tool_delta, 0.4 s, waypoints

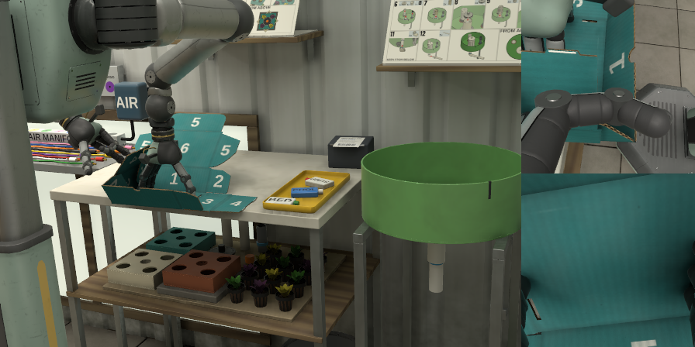R -277 534 1726, 0 100 0, -90 -1 44, 126, tips 0 -76 144, 23 74 146, 0 74 146, -23 74 147. L -408 436 1694, 67 70 -27, -38 0 -92, 126, tips 0 97 132, 23 22 99, 0 -81 144, -23 -70 149. Base. Camera 1371, -2 28 96, 100 6 0

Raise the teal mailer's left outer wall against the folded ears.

R503499509501501500491t500508504i500494503m500497502r500499501 L463499479501518502500t500500500i500501500m500501500r500502501 B500500500
